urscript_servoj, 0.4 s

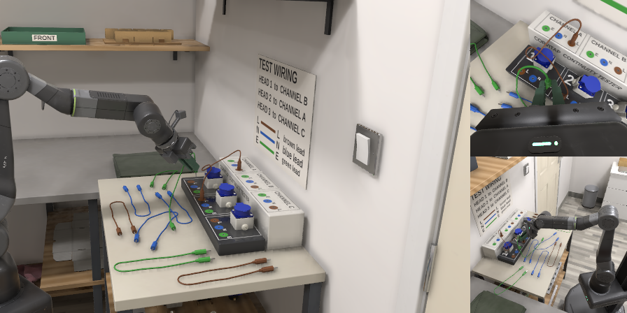R joints 26 19 79 17 42 140, 575 -279 126, 66 -12 -74, 3 -98 18, 12. Torso joints 258. Base. Camera -481 -1269 636, 75 59 -31, 63 -78 4
servoj([0.4615, 0.3329, 1.3805, 0.2887, 0.7311, 2.4359])
rq_move(228)
set_torso([0.258])
set_base([0.000, 0.000, 0.0000])

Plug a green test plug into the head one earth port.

servoj([0.4717, 0.3954, 1.3793, 0.4025, 0.6569, 2.5586])
rq_move(255)
